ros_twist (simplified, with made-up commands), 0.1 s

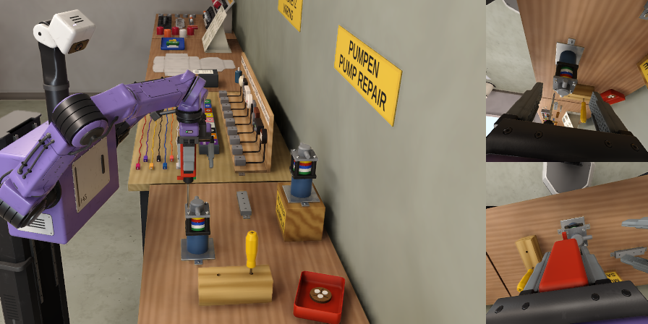R 391 55 306, -1 -1 -100, -33 94 0, 46. L 368 196 231, 19 -53 -83, 94 33 0, 80. Base. Camera 810 -1220 938, -19 89 -43, 97 22 4

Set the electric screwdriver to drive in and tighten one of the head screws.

right_twist: {linear: {x: 0.000, y: 0.000, z: 0.000}, angular: {x: 0.00, y: 0.00, z: 0.00}}
right_gripper: {position: 0.036}
left_twist: {linear: {x: 0.000, y: 0.000, z: 0.000}, angular: {x: 0.00, y: 0.00, z: 0.00}}
left_gripper: {position: 0.080}
cmd_vel: {linear: {x: 0.000, y: 0.000}, angular: {z: 0.00}}
